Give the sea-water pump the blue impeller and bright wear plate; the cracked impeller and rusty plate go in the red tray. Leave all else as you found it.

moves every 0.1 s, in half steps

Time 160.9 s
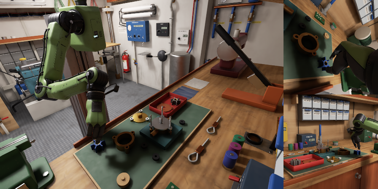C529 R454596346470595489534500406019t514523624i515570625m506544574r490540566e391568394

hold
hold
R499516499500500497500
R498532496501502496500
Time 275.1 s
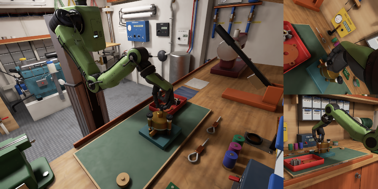C529 R518583372492598480593500462014t513530624i525559625m508560625r490542558e441571414

R501498499508514497500m498483491
R500498500508514497500r499501499
R500498500510516495500
R500498500508516494500
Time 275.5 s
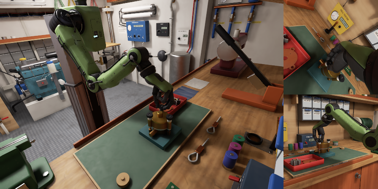C529 R518583372493599487588500453014t512530624i526557625m509561625r489543556e442570414

R500498500508514494500t511537483m496482491
R500498500507514495500
R501498499506510497500
R501498499
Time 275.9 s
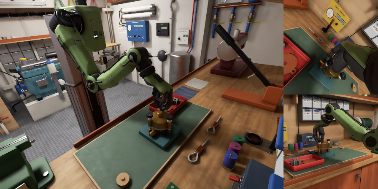C529 R518583372495600493584500445012t511531624i526557625m503559624r489543556e441570413

Rt513536483i494483493m502485493
hold
Rt513536483i493481492
R504498501503506497500
